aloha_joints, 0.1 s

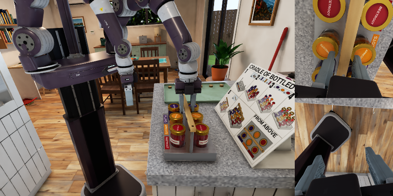R joints -47 14 51 93 0 22 -7, 286 52 174, -1 -1 -100, 81 -59 0, 80. L joints -3 43 29 72 -1 35 -47, 519 165 154, 1 0 -100, -77 -63 -1, 34. Torso joints 944. Base. Camera 812 -349 480, -64 63 -43, 72 69 -6
[-0.056, 0.747, 0.513, 1.264, -0.009, 0.604, -0.823, 0.36, -0.818, 0.251, 0.882, 1.629, 0.003, 0.387, -0.124, 0.85, 0.944, 0.000, 0.000, 0.000]

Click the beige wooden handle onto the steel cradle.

[-0.057, 0.747, 0.512, 1.264, -0.014, 0.609, -0.820, 0.39, -0.818, 0.253, 0.883, 1.628, 0.002, 0.387, -0.123, 0.85, 0.944, 0.000, 0.000, 0.000]
